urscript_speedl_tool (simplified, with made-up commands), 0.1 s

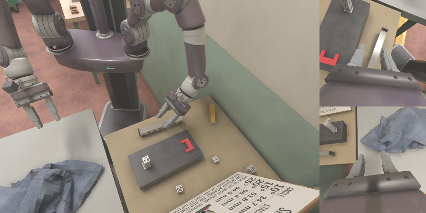R -360 496 290, 35 74 -57, -86 1 -51, 46. L 39 600 364, -53 77 -35, -56 -1 83, 46. Base. Camera 701, 3 81 59, 100 -4 0

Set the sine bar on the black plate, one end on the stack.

right: speedl(in_tool([0.000, 0.000, 0.000, 0.00, 0.00, 0.00]), a=5)
right: rq_move(131)
left: speedl(in_tool([-0.057, 0.044, -0.017, -0.33, 0.00, 0.41]), a=5)
left: rq_move(131)
set_base([0.000, 0.000, 0.00])
